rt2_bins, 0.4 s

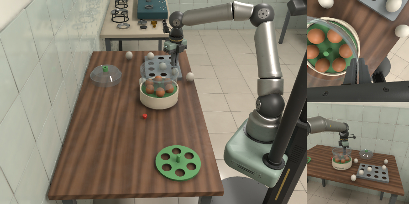R 527 30 185, 1 1 -100, -26 -96 -1, 4. Base. Camera -155 1086 872, 49 -64 -60, -79 -61 0

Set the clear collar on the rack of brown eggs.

0 128 128 105 126 128 128 243 128 128 128
